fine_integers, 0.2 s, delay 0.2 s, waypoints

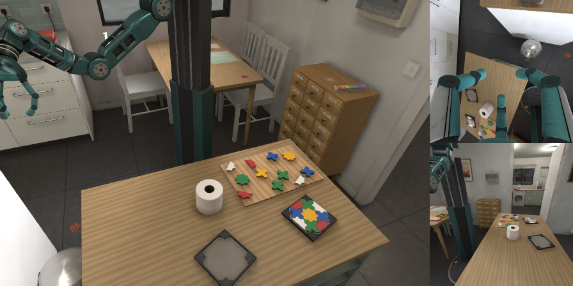R 695 -1 464, 33 28 -90, -69 -58 -43, 62, tips 0 -40 152, 34 20 153, -34 20 153. Base. Camera 881 866 908, -63 -44 -64, -59 81 3
69462,-114,46406,-24702,11500,-2588,6197,0,-3975,15247,3382,1952,15260,-3383,1953,15260,0,0,0

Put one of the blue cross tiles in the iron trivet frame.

69711,146,46252,-24838,11419,-2571,6225,0,-3912,15296,3401,1986,15267,-3404,1988,15267,388,27,1560
